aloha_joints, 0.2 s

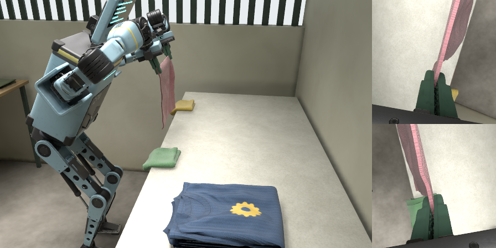R joints 152 41 -83 114 109 -88 -15, 440 -120 1171, 34 21 -92, 94 0 35, 3. L joints 130 36 -55 115 97 -113 -12, 442 151 1169, 35 -12 -93, -93 0 -36, 3. Torso joints 385. Base. Camera 729 -1481 1540, -11 90 -41, 99 12 0
[2.264, 0.636, -0.961, 2.004, 1.691, -1.966, -0.209, 0.03, 2.654, 0.715, -1.450, 1.992, 1.898, -1.541, -0.254, 0.03, 0.385, 0.000, 0.000, 0.000]

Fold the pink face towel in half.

[2.265, 0.636, -0.961, 2.003, 1.692, -1.968, -0.208, 0.00, 2.654, 0.715, -1.449, 1.992, 1.898, -1.542, -0.256, 0.00, 0.385, 0.000, 0.000, 0.000]
